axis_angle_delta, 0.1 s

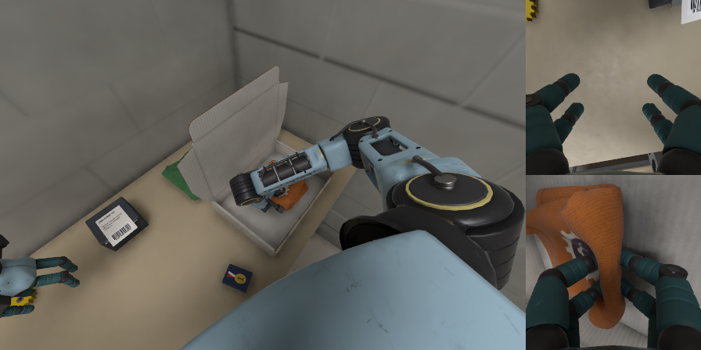R 395 -261 37, 15 -48 -87, -25 83 -50, 6, tips 19 -13 129, 19 9 128, -19 10 129, -19 -11 130. L 426 311 161, 0 0 -100, 0 -100 0, 69, tips 18 43 131, 19 -42 131, -19 -43 131, -19 42 131. Base. Head -34 54. Camera 114 -40 671, 48 -33 -81, -56 -83 0

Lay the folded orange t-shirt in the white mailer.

right position: -0.3 0.8 0.1; rotation: 0.94 0.33 0.00 7.5; gripper: 2.8; thumb: 0.0 -1.0 0.1; index: 0.0 1.4 0.2; middle: 0.0 1.3 0.2; ring: 0.0 -1.1 0.1
left position: 0.0 0.0 0.0; gripper: 7.0; thumb: 0.0 0.0 0.0; index: 0.0 0.0 0.0; ring: 0.0 0.0 0.0
base: 0.0 0.0 0.0
